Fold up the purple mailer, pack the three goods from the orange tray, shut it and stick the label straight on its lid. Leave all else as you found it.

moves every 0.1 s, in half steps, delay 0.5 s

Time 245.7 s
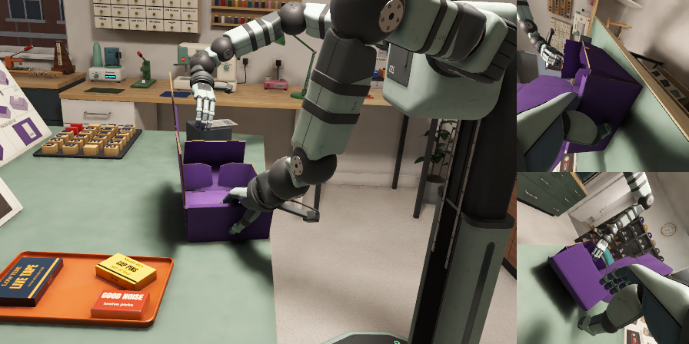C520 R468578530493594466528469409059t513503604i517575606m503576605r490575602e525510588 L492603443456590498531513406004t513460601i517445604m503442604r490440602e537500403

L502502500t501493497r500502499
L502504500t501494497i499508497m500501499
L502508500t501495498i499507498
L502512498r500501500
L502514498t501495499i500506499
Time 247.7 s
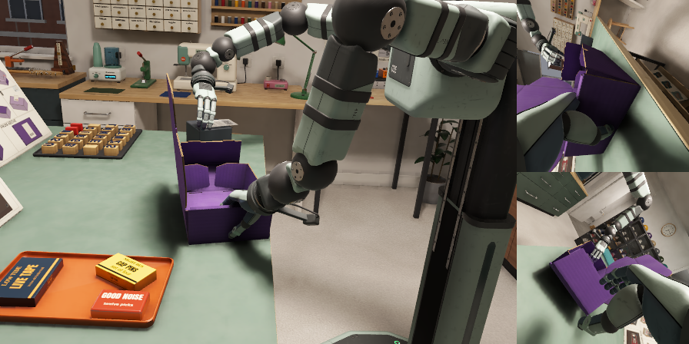C520 R469578530492594466528469409059t513503604i517575606m503576605r490575602e524510587 L492604444456590500531515406006t512463603i518446604m504443604r489441602e536503403

Lt501502500i500496500m500496500r500496500
Lt501510500i500492500m500493500r500493500
Lt501520500i500490501m500490501r500491500
Lm500493501
Lt500511501i500497501m500497501r500497500
Lr500501500
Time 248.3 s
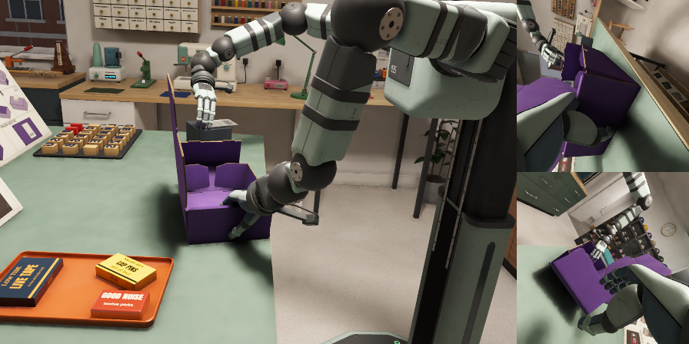C520 R468578530492594466528469409059t513503604i517575606m503576605r490575602e524510587 L492604444457590501531516406011t511466604i518445605m504442604r489440602e536503403

Li500502500m500502500
L505528493m500503500r500503501
hold
Lm500503500r500503500
Lt501500500r500503500
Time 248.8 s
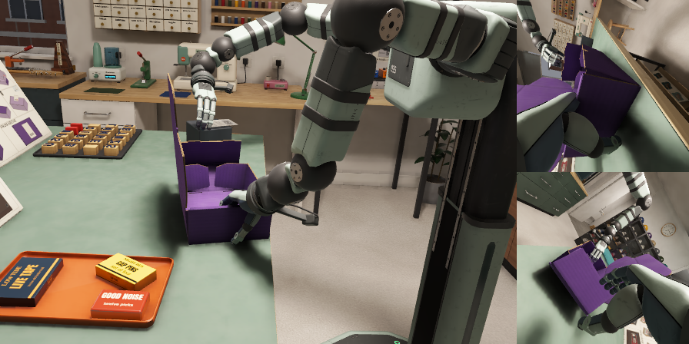C520 R468578530492594466528469409059t513503604i517575606m503576605r490575602e524510587 L492605444457590501531516406039t512485604i518435606m504432605r489431602e536503403

hold
hold
hold
R515520492500506498500 L505526493
R530540484502510498500 L503522494
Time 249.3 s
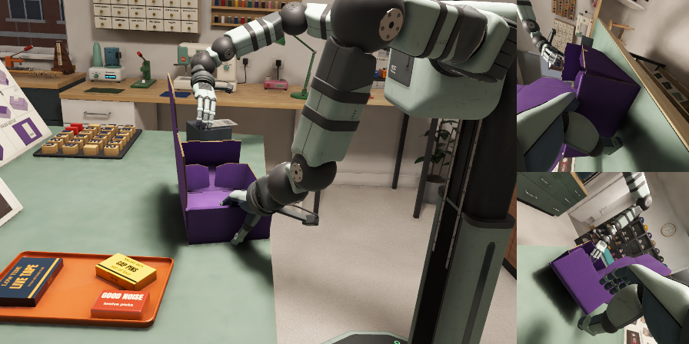C520 R468578530492594466528469409059t513503604i517575606m503576605r490575602e524510587 L492605444457590501531516406036t513485605i518436606m504437605r489436602e536503403

R534550474500508500500 L503520494
R525544463500506502500 L503518496
R521528452499504506500e500522500 L503516496
R517508446497504510500
R517502446496504512500
R517502446498504512500i500501500
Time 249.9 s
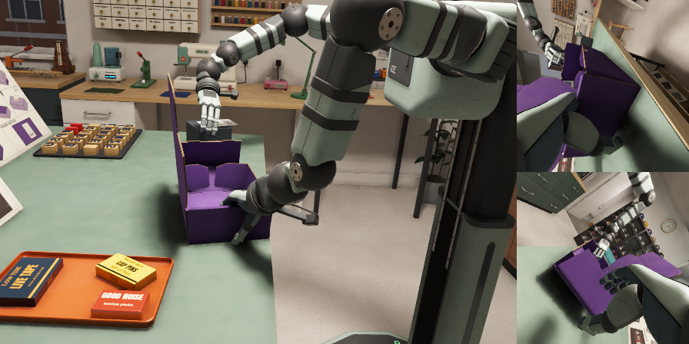C520 R473584527491594467523469408059t513503604i517575606m503576605r490575602e526512590 L492604444457590501531516406036t513485605i518436606m504437605r489436602e536503403

R517506446500504512500
R517512446500504514500
R515520448502504514500
R513524451504504515500
R505524462508502513500
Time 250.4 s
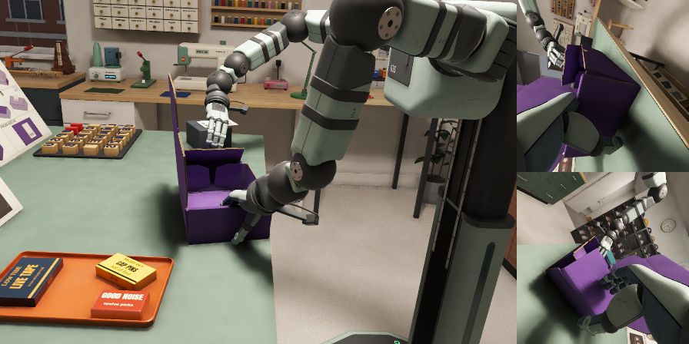C520 R478588514483592466522470407059t513503604i517575605m503576605r490575602e526515590 L492604444456590500531515406036t513485605i518436606m504437605r489436602e536503403

R496522473513502512500
R492522481515502512500i501500499
R496524485517502510500
R499526490517502510500
R501524492515500510500
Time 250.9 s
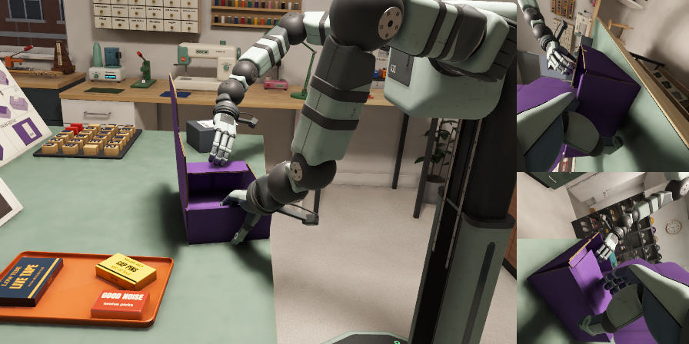C520 R480593501470590470523476406060t513503604i517576605m503576605r490575602e523517585 L492604444456590500531515406036t513485605i518436606m504437605r489436602e536503403

R503516496509500505500
Ri500499501
R500502502502500500500
hold
hold
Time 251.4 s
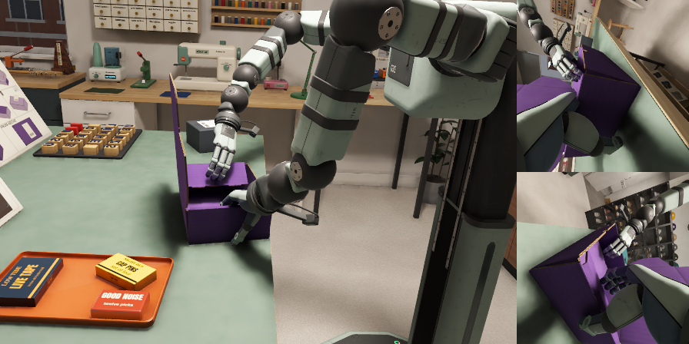C520 R479599498461590483523491403060t513503604i518576604m503576605r490575602e520516579 L492604444456590500531515406036t513485605i518436606m504437605r489436602e536503403

R499504504t500503500m500498500r500499500
R499508506t500507500m500495500r500495500
R497510508498500500500
R497508506t500506500m500495500r500495500
R497508506498500500500t500500501m500495500r500495500
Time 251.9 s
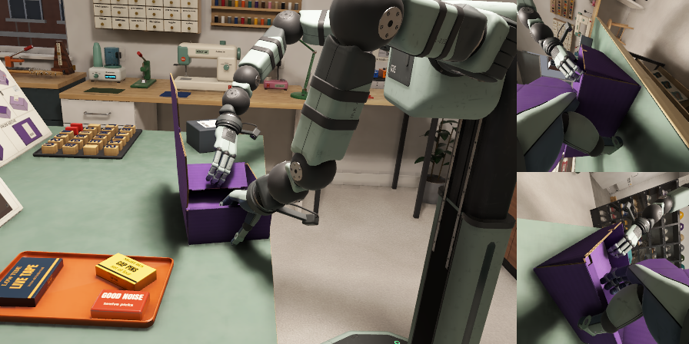C520 R479600498460591484523493403060t513503604i518576605m503576605r490575602e520516578 L492604444456590500531515406036t513485605i518436606m504437605r489436602e536503403

R497508508t500499500m500495500r500495500
R497508508498500500500t500507500i500496500m500499500r500498500
R499508508t500509499i500496500e503514506
R499506508498500500500
R499506510t500506499i500495500m500497499r500498500
